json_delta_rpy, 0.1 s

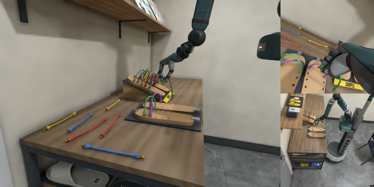R 519 51 174, 8 17 -98, 99 -16 5, 2, tips 16 38 124, 24 56 125, 6 54 125. Base. Camera 219 822 307, 48 -84 -25, -87 -50 1

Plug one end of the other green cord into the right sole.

{"arm": {"position": {"x": 1.1, "y": 0.0, "z": -14.5}, "rotation": {"roll": -2.1, "pitch": -1.2, "yaw": 2.8}, "grip": 0.00}}
